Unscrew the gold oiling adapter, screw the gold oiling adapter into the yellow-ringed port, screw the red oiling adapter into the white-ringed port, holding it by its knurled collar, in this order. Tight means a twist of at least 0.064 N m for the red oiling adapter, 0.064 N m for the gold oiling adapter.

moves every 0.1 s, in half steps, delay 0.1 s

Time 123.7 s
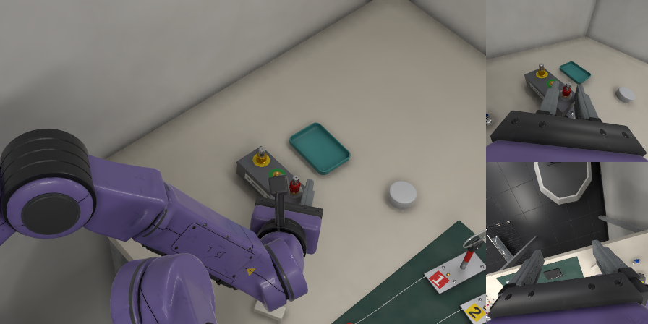C553 R488710330500600500445500584094e509642250 L528745427519536591598500480032e455669371

L498496501469502502500
L499496502457502503500
L500500500447502504500
L500500500440500501500
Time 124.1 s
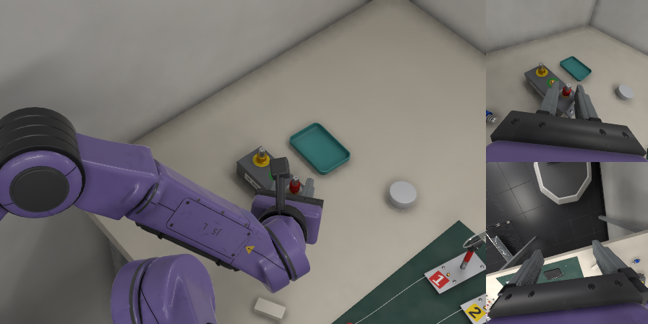C553 R488710330500600500445500584094e509642250 L528744427519551584598498479032e451665376

L500502500435496499500
L500500500432488495500e458518575
L500502500433474491500
L500504500437460488500
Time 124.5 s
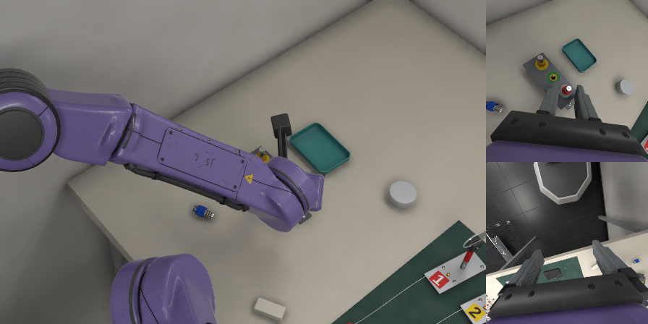C553 R488710330500600500445500584094e509642250 L528744427517579559598491484032e443663389

L500504500444440484500
L500502500450422482500
L500500500456406481500
L500502500464396481500
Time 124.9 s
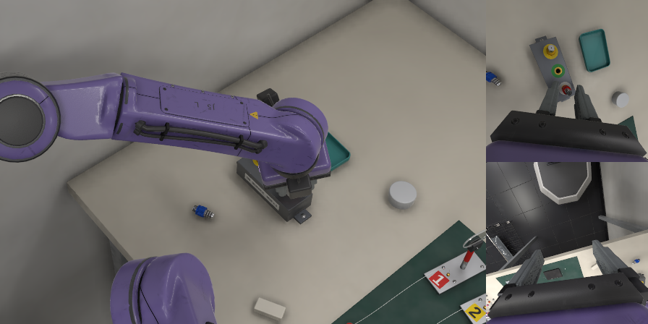C553 R488710330500600500445500584094e509642250 L528745427510595530596482523032e443671394

L499504498470386481500
L499504498477380483500
L500502500481378484500
L500502500484378488500e514526490
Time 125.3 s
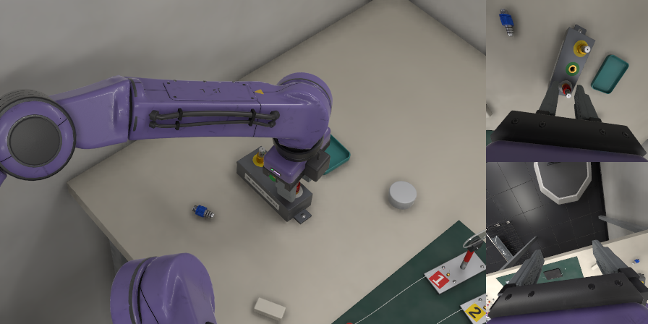C553 R488710330500600500445500584094e509642250 L528745427506599516554484583032e446676392

L500502500485376490500
L500504500487376489500
L499504498491380490500
L498502501492388492496
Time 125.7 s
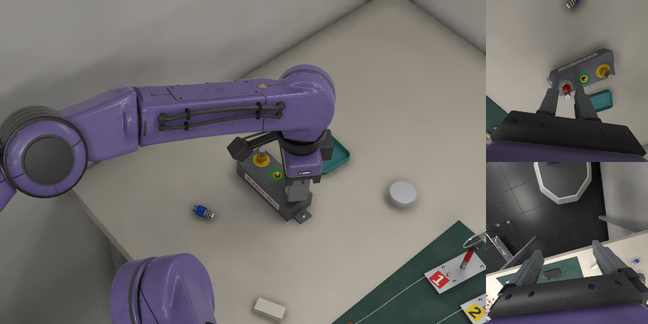C553 R488710330500600500445500584094e509642250 L528746427504599509478492597032e449680390

L499500498494400493500
L500500500494412493496
L500500500497430495500
L500500500497446497500
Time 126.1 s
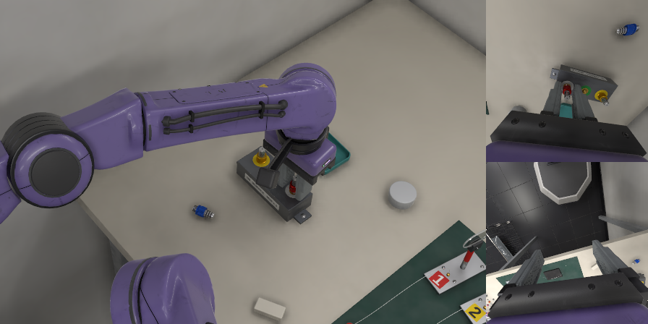C553 R488710330500600500445500584094e509642250 L528746427503600507423498564024e450682388

L500500500498464499500
L500500500498476499500
hold
L500500500500496500500
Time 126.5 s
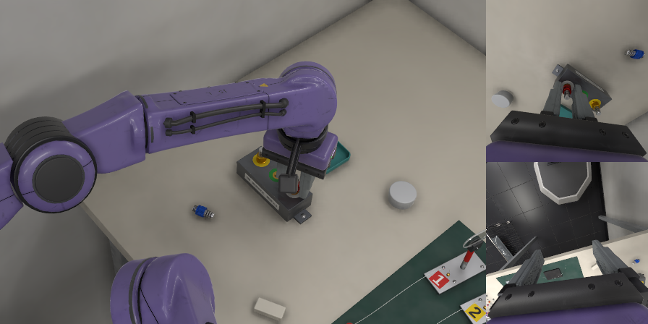C553 R488710330500600500445500584094e509642250 L528746427503600506408500540024e451683388

hold
hold
hold
L498500501500500500487
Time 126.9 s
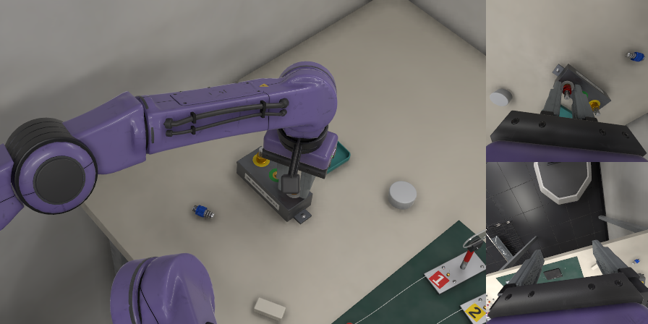C553 R488710330500600500445500584094e509642250 L528746427503600506408500538024e451683387

hold
hold
hold
L500500500500502500495
L500500500500516500500
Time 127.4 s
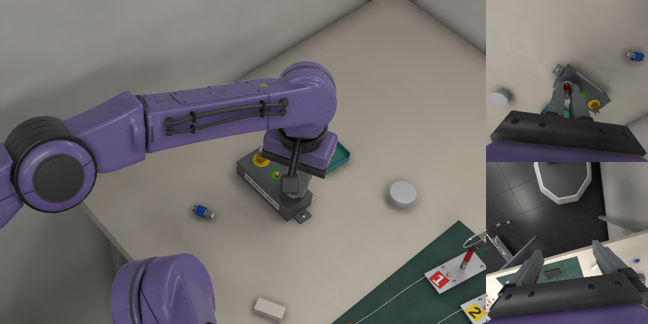C553 R488710330500600500445500584094e509642250 L528746427503600506408500538015e451683388

L500500500500532500500
L500500500500542500500
L500500500500544500500
L500500500500546500500
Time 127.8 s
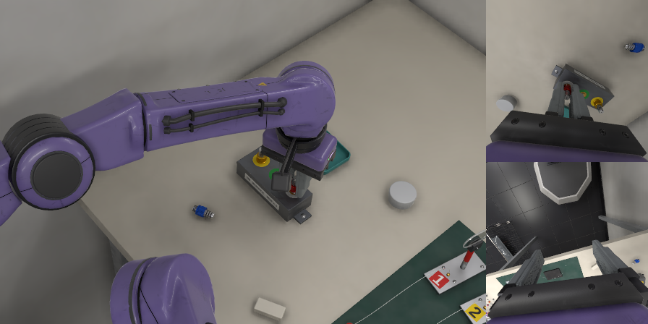C553 R488710330500600500445500584094e509642250 L528746427504600506415500552015e450682388

L500500500500546500500
L500500500500546500500
L500500500500544500500
L500500500500544500500
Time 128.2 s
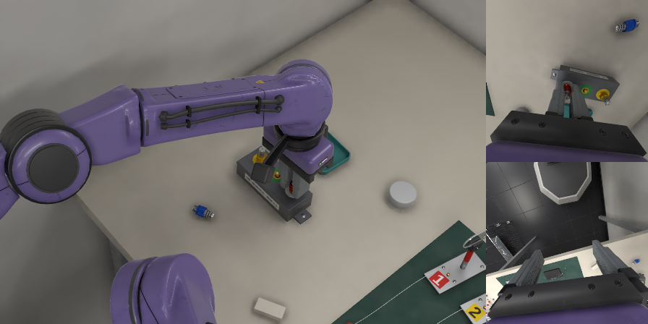C553 R488710330500600500445500584094e509642250 L528746427505600504434500575015e449681389

L500500500500544500500
L500500500500546500500
L500500500500546500500
L500500500500546500500
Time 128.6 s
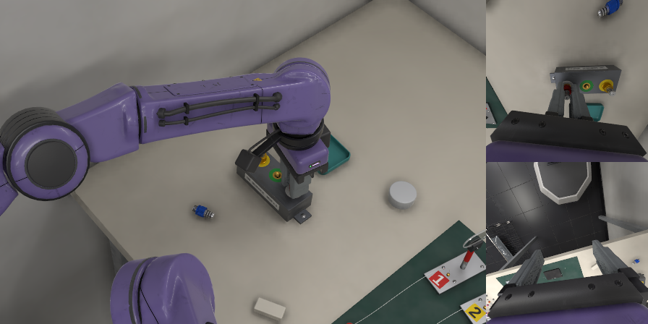C553 R488710330500600500445500584094e509642250 L528746427506600503458500591015e449681390

L500500500500544500500
L500500500500544500500
L500500500500544500500
L500500500500546500500
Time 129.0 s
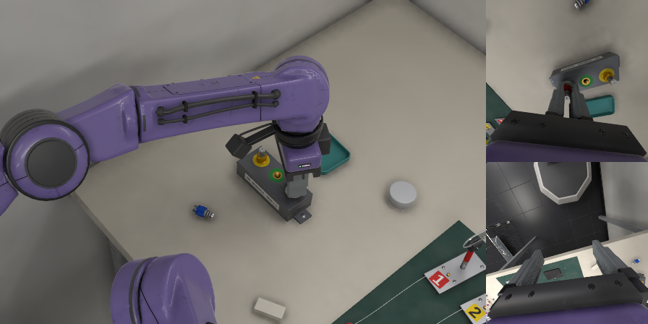C553 R488710330500600500445500584094e509642250 L528746427507600501485500599015e449682391

L498500501502544499500
L498500501502544501500
L498500501505542503500
L500500500507542504500
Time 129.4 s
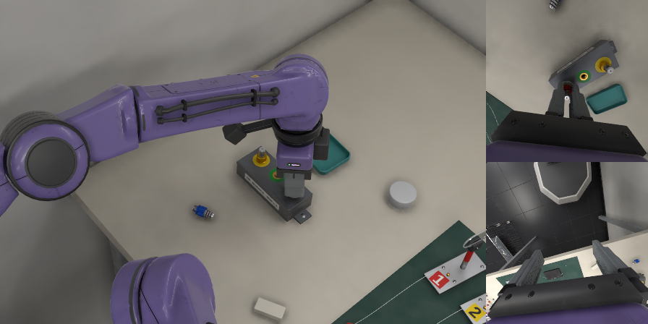C553 R488710330500600500445500584094e509642250 L528746427507600499514500599015e449683391

L500500500509546504500
L500500500509574504500
L500500500509604504500
L500500500507624502500
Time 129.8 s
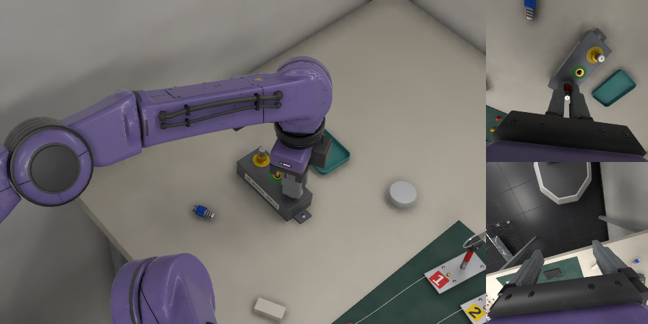C553 R488710330500600500445500584094e509642250 L528746427505600502545496589015e450684390

L500500500507630502500
L500500500507630502500e494506510
L500500500507630502500
L500500500507630502500
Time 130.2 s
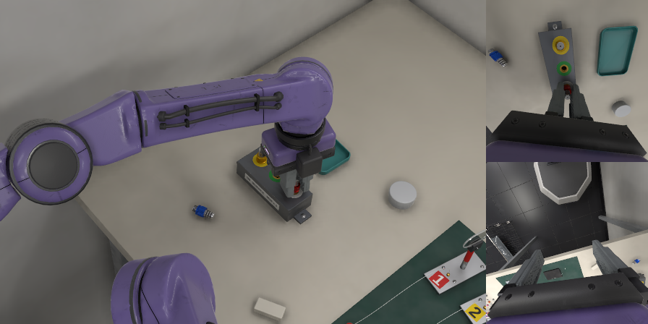C553 R488710330500600500445500584094e509642250 L528746427504600502596495529015e449685390

L500500500505632503500
L500500500507632502500
L500500500507632502500
L500500500507630502500
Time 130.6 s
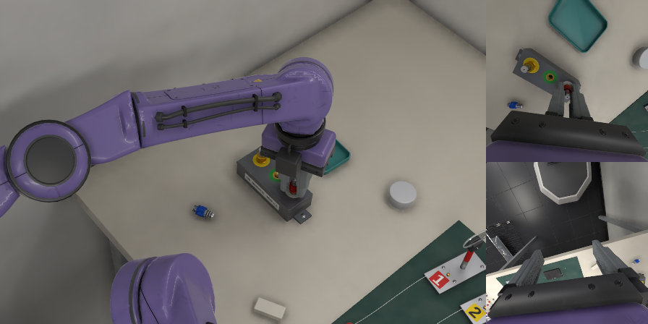C553 R488710330500600500445500584094e509642250 L528746427504600502586497449015e449686391

L498500501505624505500
L498500501503584503500
L498500501502542501500
hold
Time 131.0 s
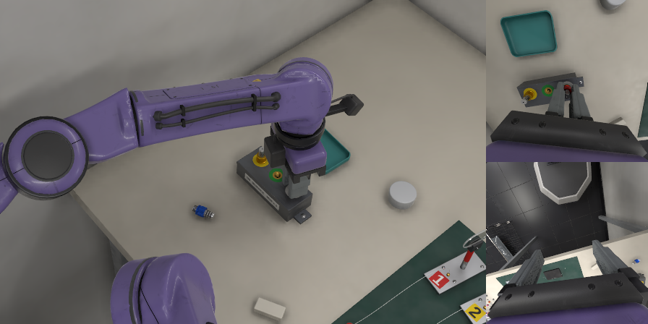C553 R488710330500600500445500584094e509642250 L528746427505600502528501404015e449686392

hold
hold
L500500500501498502510
L500500500501498502507
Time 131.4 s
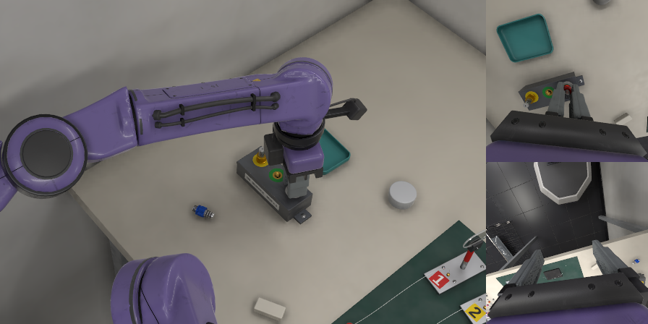C553 R488710330500600500445500584094e509642250 L528746427505600502523501403015e448686392

hold
L500500500
L500500500500494500500
L500500500498456499500
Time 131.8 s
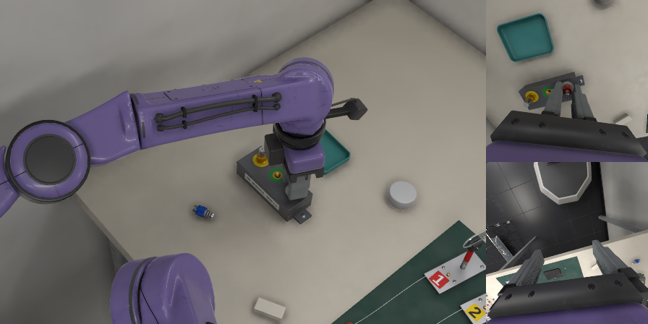C553 R488710330500600500445500584094e509642250 L528746427504600503524501403022e449687391

L500500500497412497500
L500500500495382495500
L500498500495374495500
L498498501493372498500
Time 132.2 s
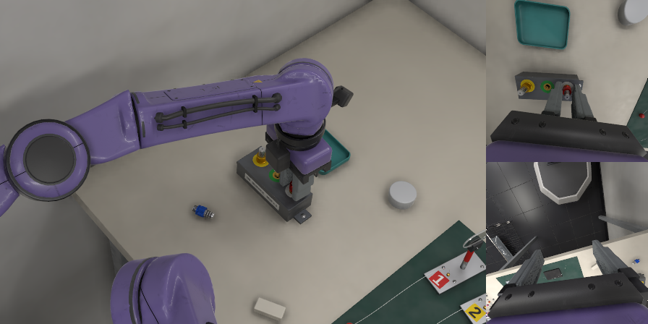C553 R488710330500600500445500584094e509642250 L528746427505600503563499422022e449686391

L500500500493372498500
L500500500495372497500
L500500500495374497500
L499498498495374497500
